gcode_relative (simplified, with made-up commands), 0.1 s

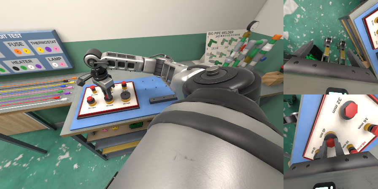R 454 -242 837, 0 0 -100, 100 0 0, 24. L 361 136 1057, 0 0 -100, 0 -100 0, 110. Base. Head -53 46. Camera 88 -65 1214, 42 -56 -72, -80 -60 0

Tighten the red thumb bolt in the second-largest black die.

T1 G91 G1 X0.0 Y0.0 Z0.0 A0.0 B0.0 C0.0 S0.0
